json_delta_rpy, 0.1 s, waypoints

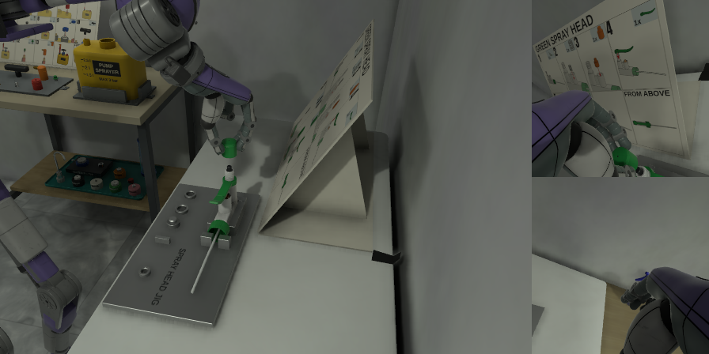R 520 -185 417, 0 0 -100, 100 0 0, 96, tips 15 -12 123, 21 106 124, 4 106 125, -13 107 122. L 591 170 151, 0 0 -100, -44 -90 0, 18, tips 15 -31 124, 24 -63 125, 6 -64 125, -10 -43 55. Camera 950 -343 508, -41 72 -56, 86 51 3

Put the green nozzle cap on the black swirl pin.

{"right": {"position": {"x": 0.4, "y": -0.1, "z": -0.6}, "rotation": {"roll": 0.1, "pitch": 0.0, "yaw": 0.1}}, "left": {"position": {"x": 0.3, "y": -1.0, "z": -15.5}, "rotation": {"roll": 0.0, "pitch": -0.1, "yaw": 0.0}, "grip": 0.02, "thumb": {"thumb_x": 0.6, "thumb_y": -10.9, "thumb_z": -3.0}, "index": {"index_x": -0.9, "index_y": 5.2, "index_z": -1.6}, "middle": {"middle_x": 0.1, "middle_y": 6.5, "middle_z": -2.5}, "ring": {"ring_x": 0.0, "ring_y": 0.5, "ring_z": 0.3}}}
